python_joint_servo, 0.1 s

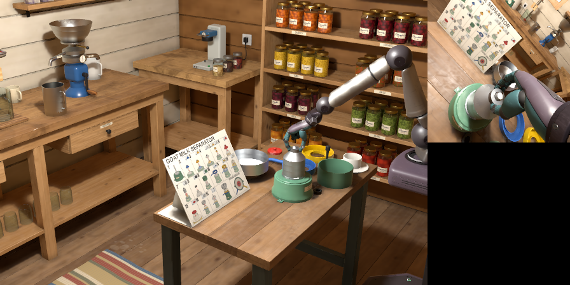R joints -32 25 -11 106 1 13 7, 546 206 223, 0 0 -100, 96 28 0, 34, tips 15 23 124, 24 72 125, 6 72 125, -10 43 56, -22 41 51. Torso joints 685. Base. Camera -487 2166 1178, 56 -73 -39, -80 -60 0
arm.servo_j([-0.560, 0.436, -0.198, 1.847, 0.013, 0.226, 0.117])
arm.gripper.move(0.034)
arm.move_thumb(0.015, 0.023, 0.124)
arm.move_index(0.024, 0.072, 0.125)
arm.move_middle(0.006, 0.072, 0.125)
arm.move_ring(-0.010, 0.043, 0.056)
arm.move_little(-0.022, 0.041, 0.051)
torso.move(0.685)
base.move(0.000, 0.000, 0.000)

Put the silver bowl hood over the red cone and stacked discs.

arm.gripper.move(0.019)
arm.move_thumb(0.016, 0.037, 0.120)
arm.move_index(0.022, 0.064, 0.123)
arm.move_middle(0.006, 0.066, 0.123)
arm.move_ring(-0.011, 0.042, 0.056)
arm.move_little(-0.021, 0.041, 0.052)
